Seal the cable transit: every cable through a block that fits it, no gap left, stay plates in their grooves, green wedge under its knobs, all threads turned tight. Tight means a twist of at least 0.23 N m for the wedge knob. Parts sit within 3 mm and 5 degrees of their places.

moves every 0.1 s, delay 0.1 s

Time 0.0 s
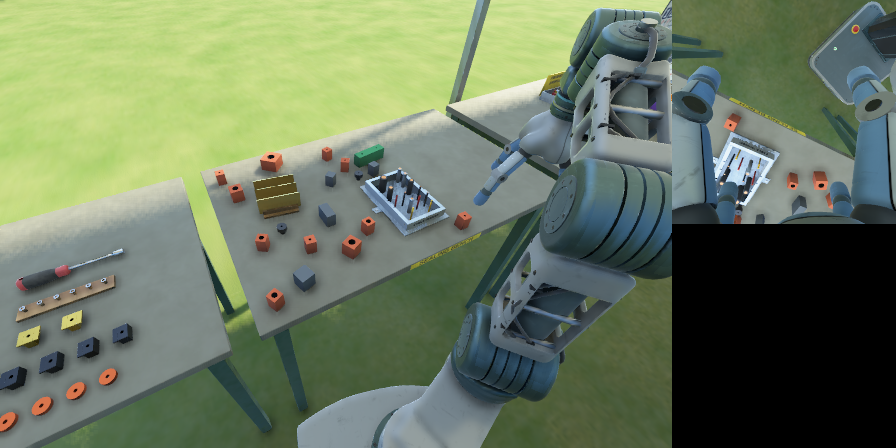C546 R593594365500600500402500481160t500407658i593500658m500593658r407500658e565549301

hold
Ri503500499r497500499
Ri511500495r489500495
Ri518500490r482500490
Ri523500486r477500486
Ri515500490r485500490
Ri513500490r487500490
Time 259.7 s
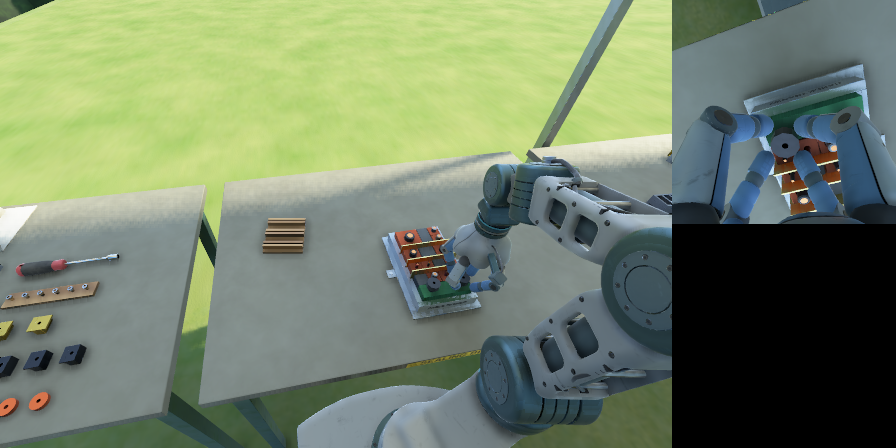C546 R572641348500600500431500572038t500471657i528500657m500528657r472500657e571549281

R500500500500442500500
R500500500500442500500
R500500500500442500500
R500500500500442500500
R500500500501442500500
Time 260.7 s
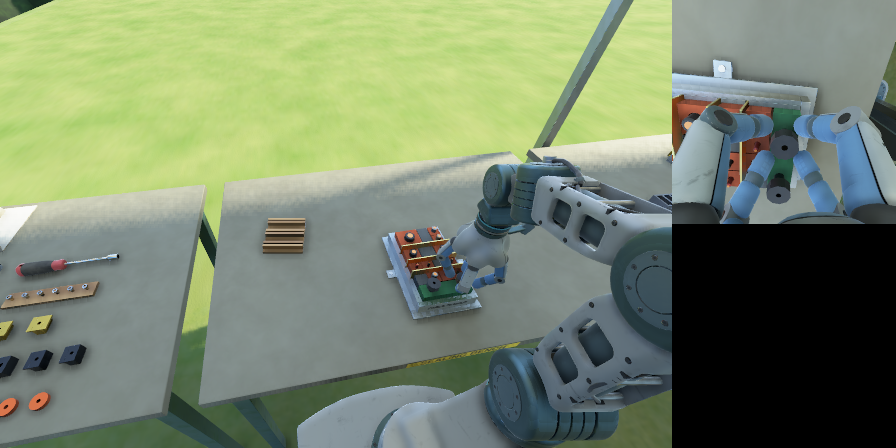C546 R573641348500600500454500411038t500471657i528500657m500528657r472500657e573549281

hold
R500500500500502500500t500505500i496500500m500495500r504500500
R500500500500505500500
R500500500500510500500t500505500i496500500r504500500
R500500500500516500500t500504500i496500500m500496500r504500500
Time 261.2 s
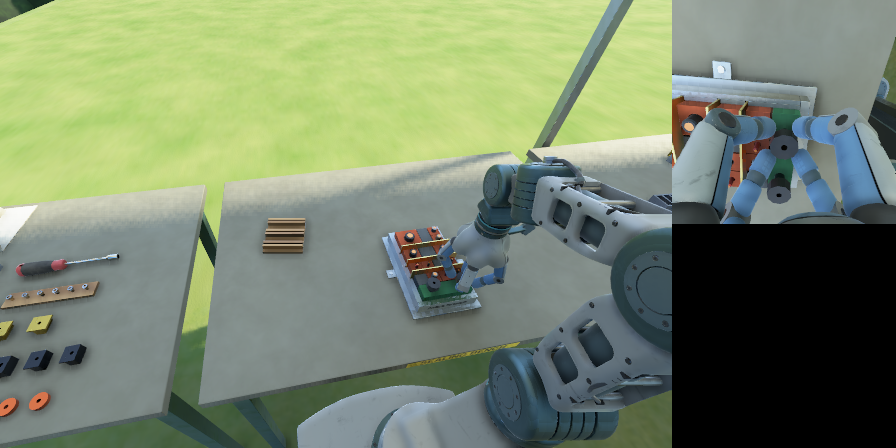C546 R572641348500600500447500415029t500476657i524500657m500525658r475500657e573549281

R500500500500531500500t500501499i498500499m500497499r502500499
R500500501500545500500t500504498i493500497m500491496r507500497
R500500501500552500500t500508495i487500493m500485492r514500493e501500501
R500500500500553500500t500510495i484500492m500483491r516500492
R500499500500554500500r514500493
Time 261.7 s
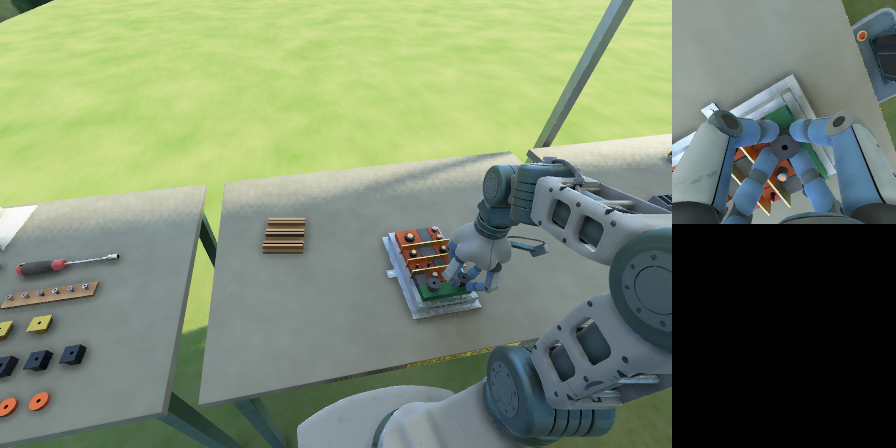C546 R572642348500600500403500475023t500480655i521500656m500522656r479500656e573549281

R500499501500554500500i486500493
R500499501500553500500t500507497
R500499501500553500500
R500499501500554500500
R500499501500554500500
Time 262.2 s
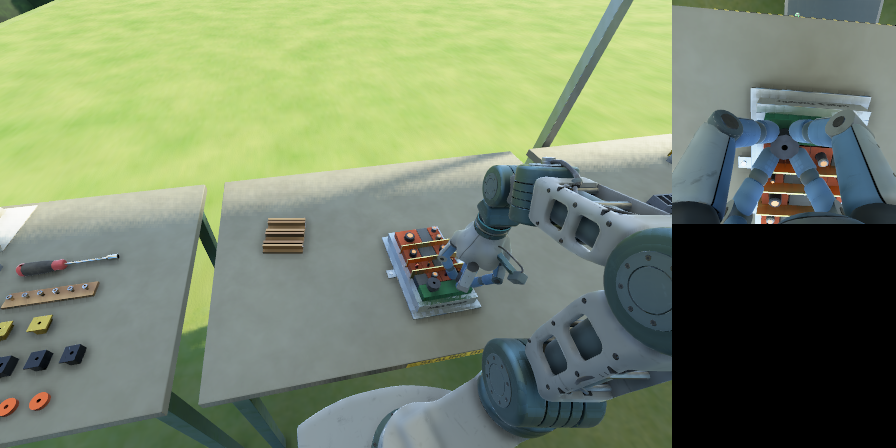C546 R572642348500600500425500566023t500480656i521500656m500522656r479500656e571549281

R500499501500553500500
R501499501500553500500e499500500
R501499501500554500500
R501499501500554500500
R501499501500554500500
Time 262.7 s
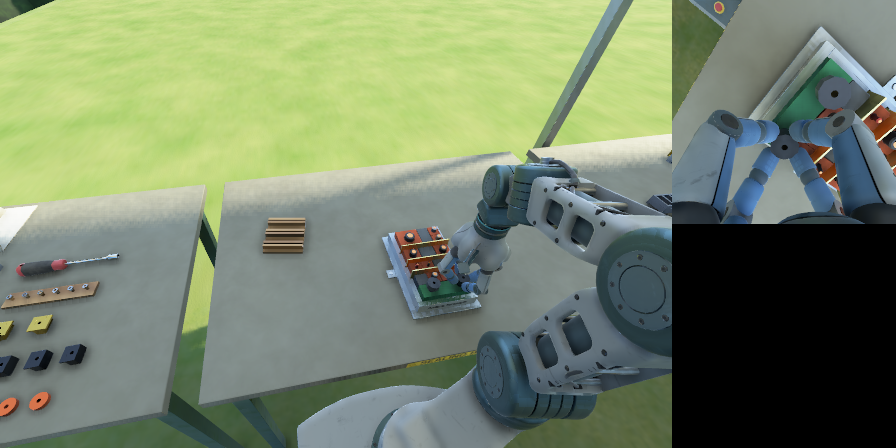C546 R572642348500600500512500599023t500480656i521500656m500521656r479500656e569549281

R501499501500553500500
R501499501501553500500
R501499501500554500500
R501499501500554500500e495501500
R501499501500554500500
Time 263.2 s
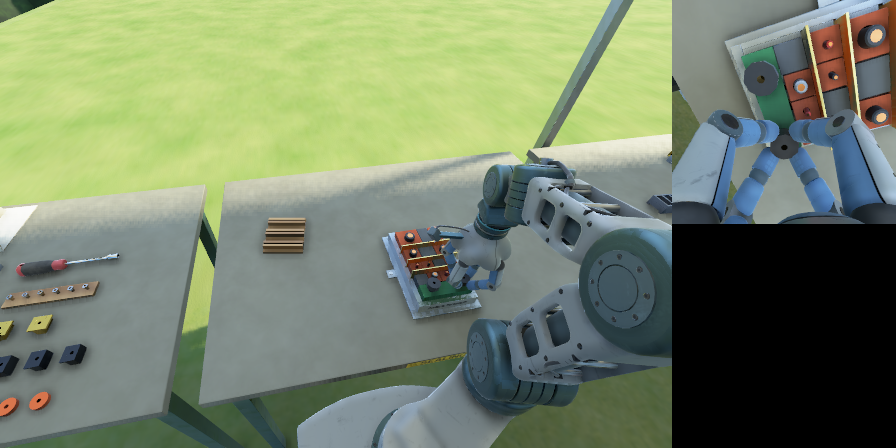C546 R572642348500600500589501546023t500480656i521500656m500521656r479500656e566550281

R501499501500554500500
R501499501500554500500
R501499501500553499500
R501499501500553499500
R501499501500554500500e490501501
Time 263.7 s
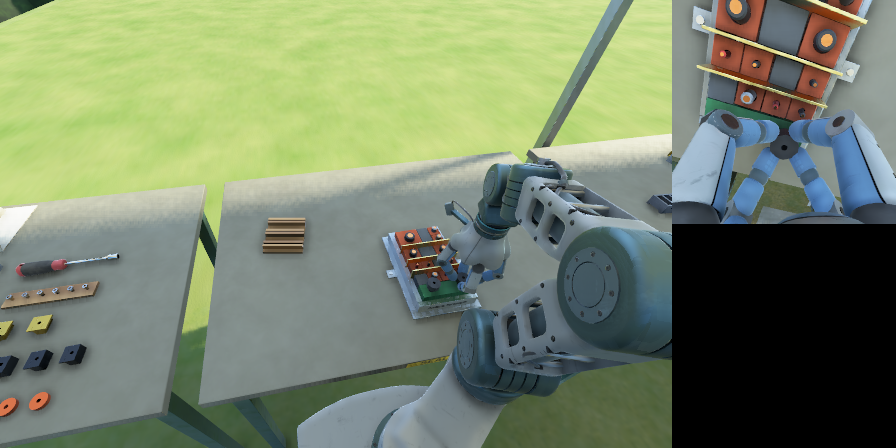C546 R572642348500600500588500453023t500480656i521500656m500521656r479500656e560550282

R501499500500554500500
R501499500500553500500
R501499500500550499500
R501499500500532499500
hold
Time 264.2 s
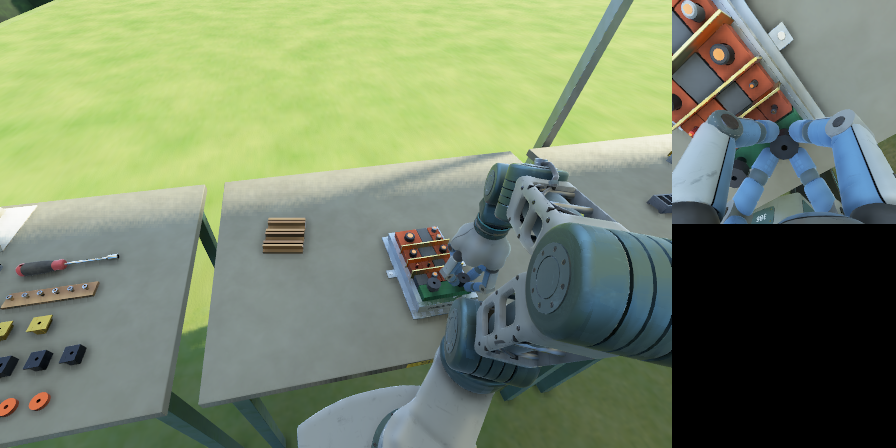C546 R572642348500600500523500403023t500480656i521500656m500521656r479500656e554551283

R501499500500502500500
hold
hold
R501499500500494500500t500504498i493500497m500492497r507500497
R501499500500485500500t500501500i501500500m500501500r501500500e508499498
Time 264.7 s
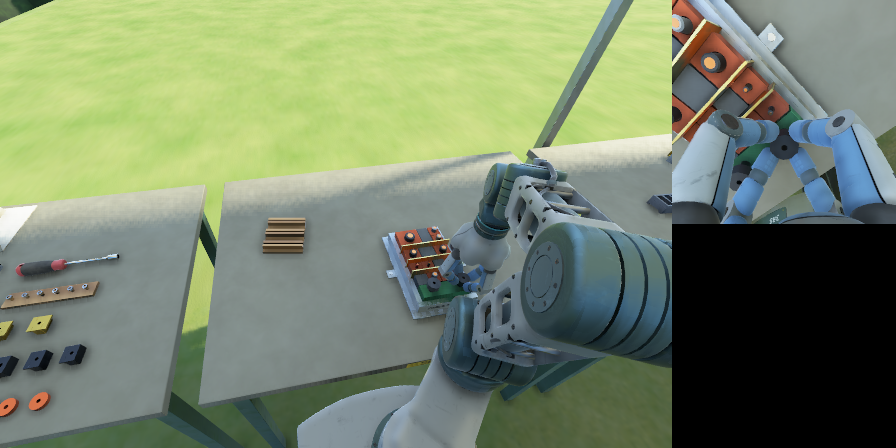C546 R572642348500600500524500403023t500480656i521500656m500522656r479500656e554551283

R501499500500468500500t500498500i502500500m500502500r498500500
R501499500500451500500t500496500i503500500m500503500r497500500
R501500500500443500500
R500500500500441500500i502500500
R500500500500442500500e515498498
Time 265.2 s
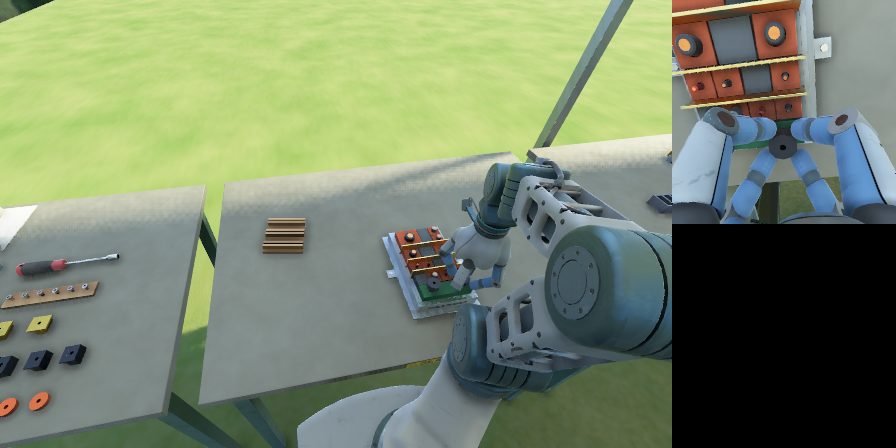C546 R573642348500600500587500451030t500476656i524500656m500525657r475500656e560550282

R500500500500442500500i501500500m500501500
R500500499500442500500t500499500i502500500r499500500
R500500500500442500500m500501500
R500500500500442500500
R500500500500442501500t500498501i501500501m500502500r498500501
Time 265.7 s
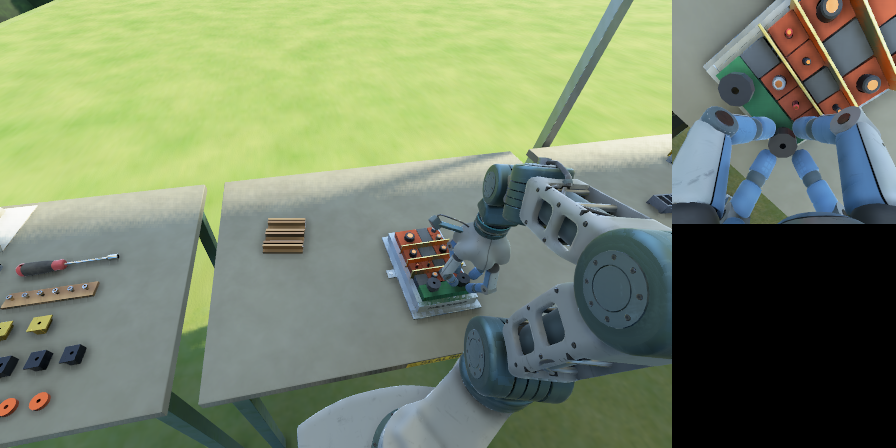C546 R573642348500600500591500542032t500475656i526500656m500526657r474500656e565550281

R500500500500442500500i502500501
R500500500500442500500t500498501m500502501r498500501
R500499500500442500500
R500500500500442500500
R500500500500442500500r499500500
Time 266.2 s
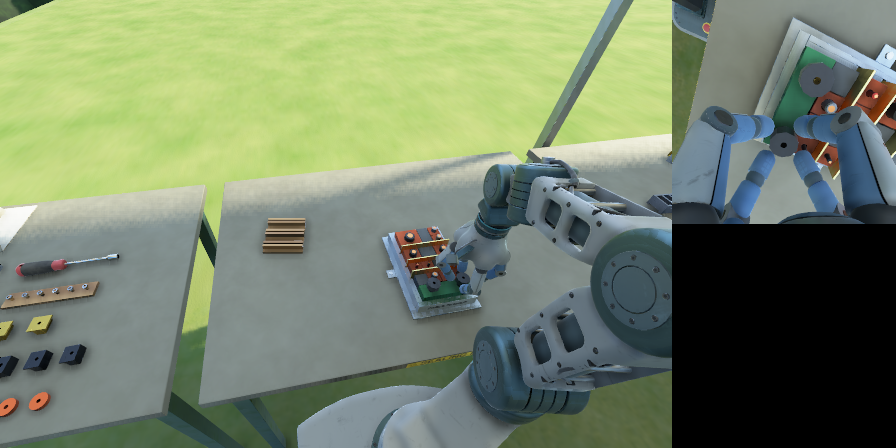C546 R572642348500600500497500600037t500472657i528500657m500528657r473500657e569549281

R500500500500442500500t500499501
R500500500500442500500i501500501
R500500500500442500500
R500500500500442500500
R500500500500442500500
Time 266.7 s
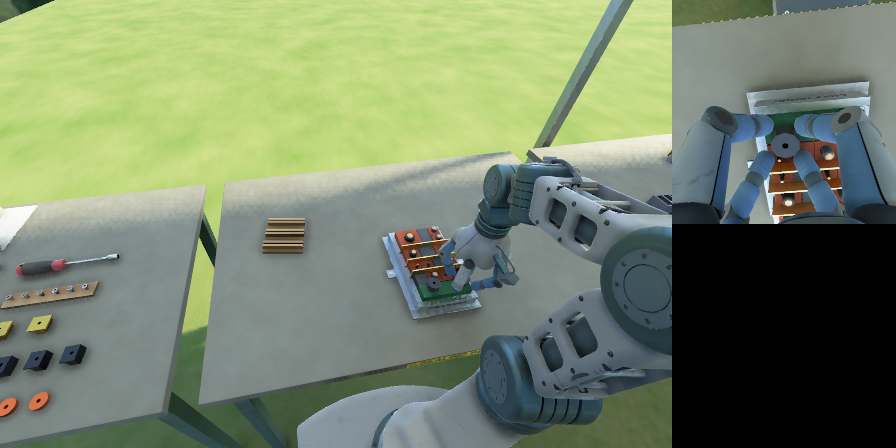C546 R573642348499600500412500547038t500471658i529500658m500528658r472500657e571549281

R500500500500442500500
R500499500501442500500
R500500500501442500500
R500500500500442500500
R499500500500442499500
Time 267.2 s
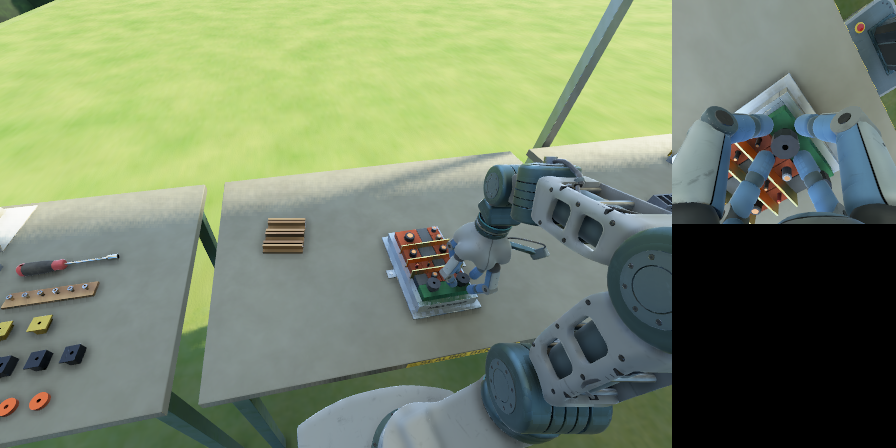C546 R573642348500600500415499447038t500471658i529500658m500528658r472500657e572549282

R499500500501446500500
R500500500501465500500
hold
R500500500500498500500
hold
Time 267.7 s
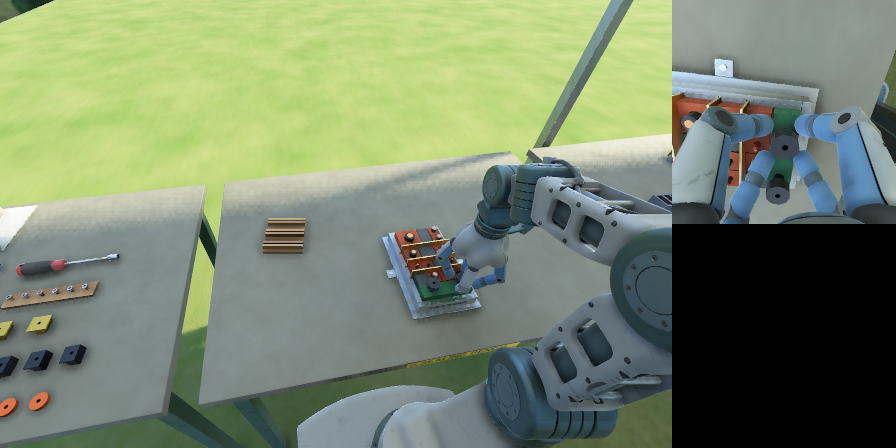C546 R572642348500600500454500411038t500471658i529500658m500528658r472500657e573549281

hold
R500500500500503500500t500506500i494500500m500495500r504500501
R500500500500505500500
R500499500500509500500t500506500i494500500m500495500r505500500
R500499500500516500500t500502499i498500499m500498499r502500499
R500500500500531500500t500505498i493500497m500493497r508500497e502500501
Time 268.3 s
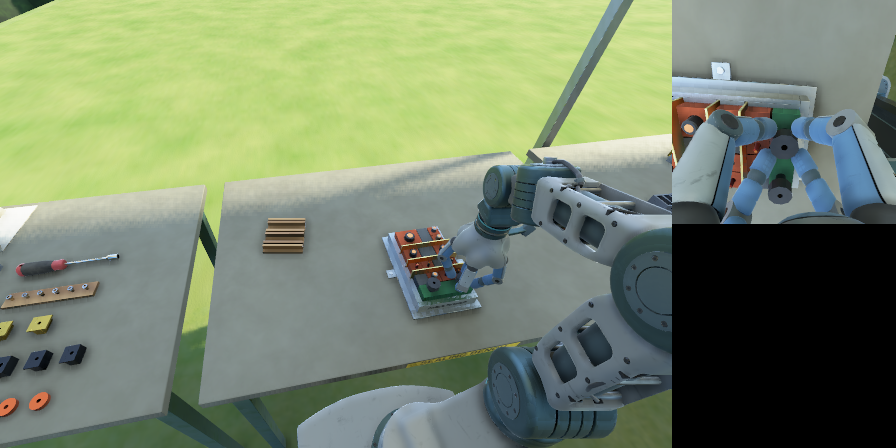C546 R572642348500600500447500415028t500477658i524500658m500524658r475500658e573549281

R500500501500545500500t500509496i488500494m500487494r513500494
R500500500500552500500t500512495i482500492m500482492r517500492
R500500500500554500500t500511495i482500492m500482492r517500492
R500500500500554500500
R500500501500554500500
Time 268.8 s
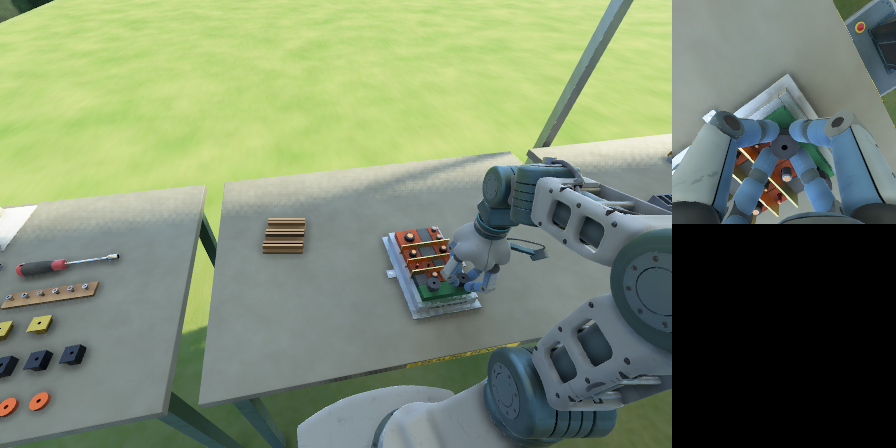C546 R573642348500600500403500476023t500480657i521500657m500522657r478500657e573549281

R500500501499553500500i484500492
R500500501500553500500r515500493
R500500501500553500500
R500500501500554500500t500509496i485500493m500484493e500500500
R500500501500554500500
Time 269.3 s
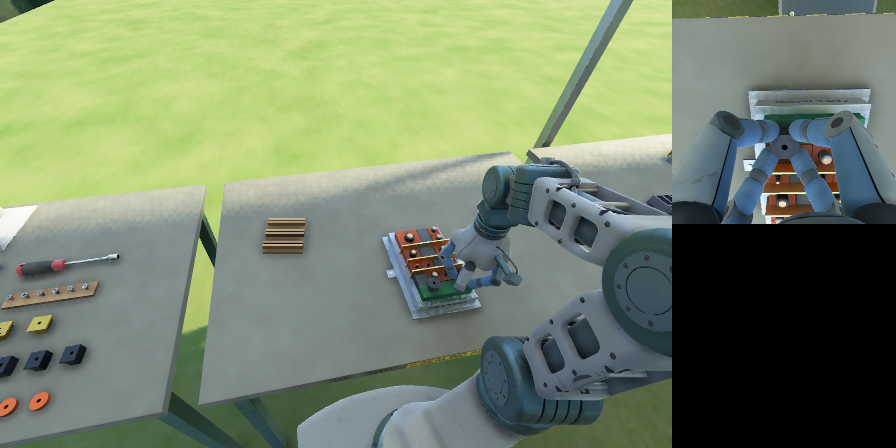C546 R572642348500600500432500573023t500480657i521500657m500522657r479500657e571549281

R501499501500553500500
R501500502500553500500
R501500502500554500500m500485493r514500494
R501500501501554500500
R501500501500554500500t500509496i486500493m500486493r513500494
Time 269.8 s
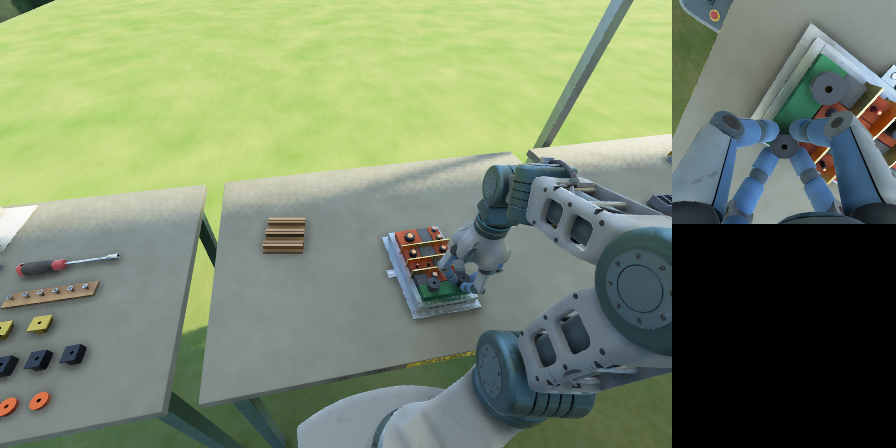C546 R572642348500600500522500598023t500479657i521500657m500522657r479500657e569549281

R501500501500554500500
R501500501500554500500e496501501
R501500501500553500500m500487494r512500494
R502500501500553500500
R501500501500554500500
